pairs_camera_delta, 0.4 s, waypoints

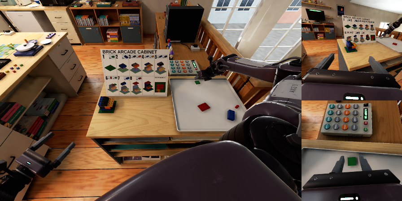R 362 -170 857, -10 7 99, 99 -13 11, 46. L -379 168 486, 36 -59 72, 93 29 -23, 110. Base. Head -31 51. Camera 615, 0 -63 -78

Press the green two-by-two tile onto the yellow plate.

R: position x=-2 y=+0 z=+0 rotation rx=-0.4 ry=-0.3 rz=-0.7 | L: position x=+0 y=+0 z=+0 rotation rx=-0.3 ry=+0.0 rz=-0.2 | base forward=+0 left=+0 turn_left=+0.0 | head pan=+0.8 tilt=+0.0
